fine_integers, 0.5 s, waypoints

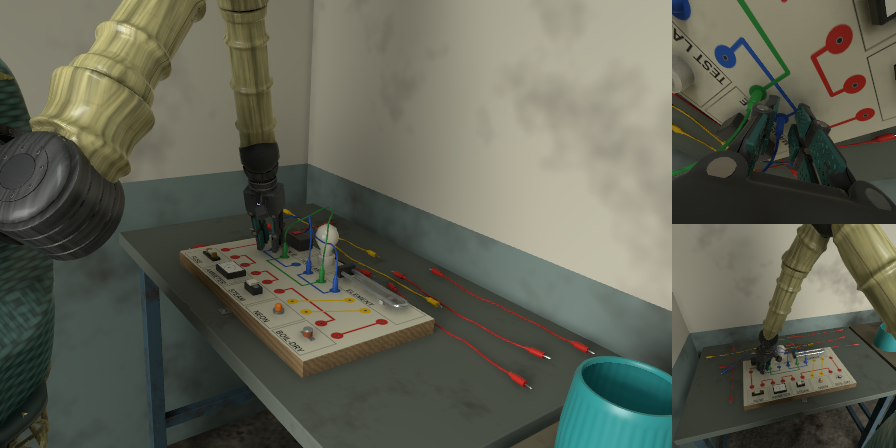R 725 -194 66, 29 1 -96, -7 100 -1, 24. Base. Camera -461 -767 566, 89 31 -33, 34 -94 5
72472,-19354,6633,-1022,28505,17,2371,0,0,0

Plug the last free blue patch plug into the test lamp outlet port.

67709,-19752,17645,-1130,32151,-75,2373,0,0,6
